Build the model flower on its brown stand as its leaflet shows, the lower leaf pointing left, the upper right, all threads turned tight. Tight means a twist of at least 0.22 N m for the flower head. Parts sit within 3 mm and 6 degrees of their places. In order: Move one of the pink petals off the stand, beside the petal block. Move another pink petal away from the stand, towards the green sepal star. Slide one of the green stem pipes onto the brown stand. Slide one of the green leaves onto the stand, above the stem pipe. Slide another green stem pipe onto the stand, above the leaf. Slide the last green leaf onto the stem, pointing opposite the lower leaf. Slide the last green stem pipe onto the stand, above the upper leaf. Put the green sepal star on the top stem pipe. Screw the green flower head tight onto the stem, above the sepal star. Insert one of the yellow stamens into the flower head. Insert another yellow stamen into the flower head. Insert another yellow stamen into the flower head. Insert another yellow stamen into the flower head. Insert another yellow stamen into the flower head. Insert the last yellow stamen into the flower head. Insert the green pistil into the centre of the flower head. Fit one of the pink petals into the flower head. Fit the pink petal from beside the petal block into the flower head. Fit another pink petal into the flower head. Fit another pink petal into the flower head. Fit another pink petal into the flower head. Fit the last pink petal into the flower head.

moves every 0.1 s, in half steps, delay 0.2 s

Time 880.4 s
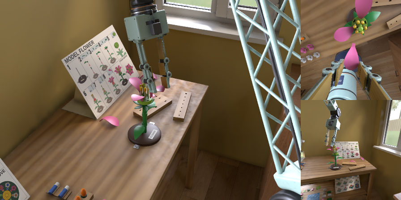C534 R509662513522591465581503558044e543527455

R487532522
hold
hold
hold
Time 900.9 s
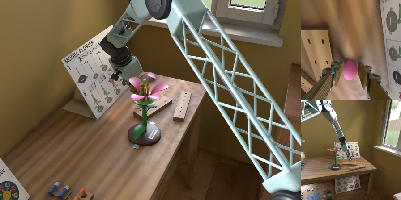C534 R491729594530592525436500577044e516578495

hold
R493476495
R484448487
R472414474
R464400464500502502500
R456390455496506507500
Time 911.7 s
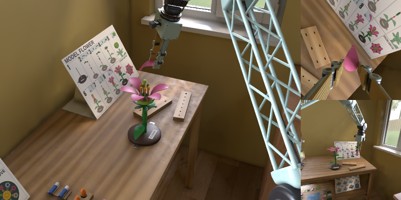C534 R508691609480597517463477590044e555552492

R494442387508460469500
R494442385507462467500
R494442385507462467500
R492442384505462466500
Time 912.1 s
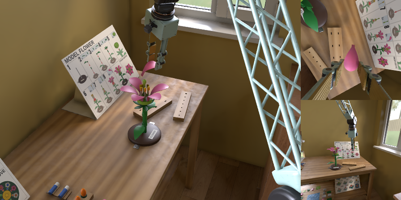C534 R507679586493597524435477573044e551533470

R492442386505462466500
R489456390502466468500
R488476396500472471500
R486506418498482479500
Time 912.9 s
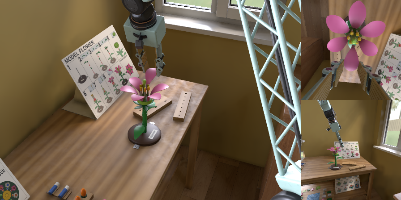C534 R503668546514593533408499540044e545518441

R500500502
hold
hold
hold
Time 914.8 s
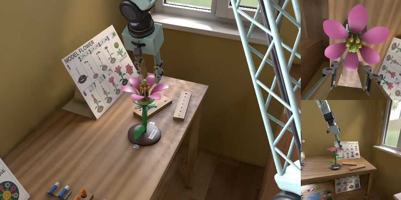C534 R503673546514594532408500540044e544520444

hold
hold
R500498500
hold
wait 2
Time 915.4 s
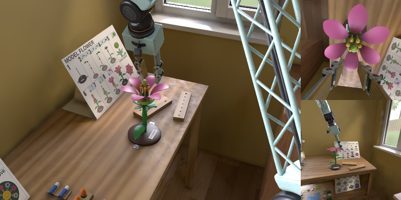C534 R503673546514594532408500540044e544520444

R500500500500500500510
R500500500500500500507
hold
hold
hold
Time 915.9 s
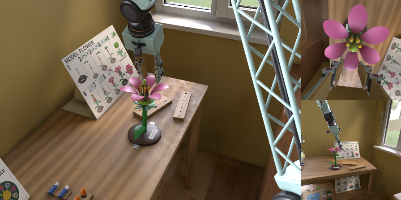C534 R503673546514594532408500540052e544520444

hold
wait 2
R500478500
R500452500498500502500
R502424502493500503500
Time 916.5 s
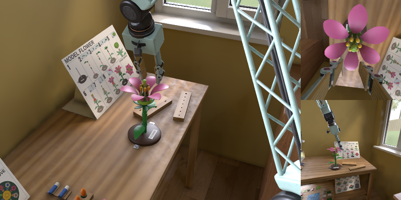C534 R503672546514594532408500540051e544520443

R503414507489500504540
R504410509482500507540
R506414509478502510540
R506422513473502511540
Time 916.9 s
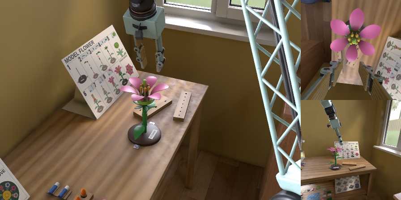C534 R503655546511596526408500540051e550516439

R506428513471500513540
R506438513471500513534
R506450511473500511500
R503472507482500507500
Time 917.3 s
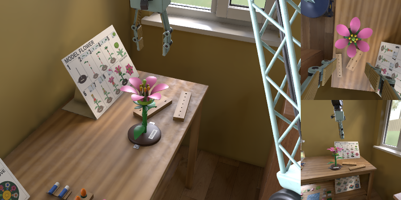C534 R505640549503600508408499540104e555517444

hold
hold
hold
hold
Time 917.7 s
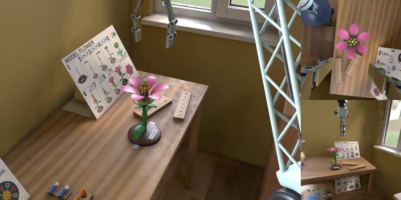C534 R505636550500600500408500540109e556519448

hold
hold
hold
hold
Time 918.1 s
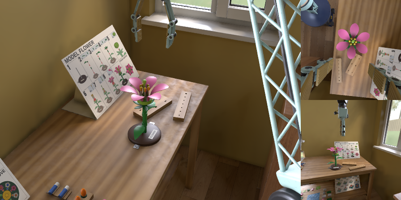C534 R505636550500600500408500540109e556519448

hold
hold
hold
hold
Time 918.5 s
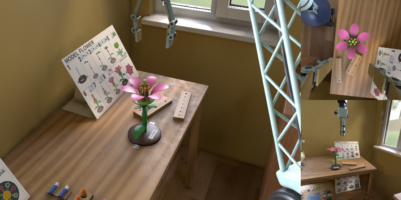C534 R505636550500600500408500540109e556519448

done
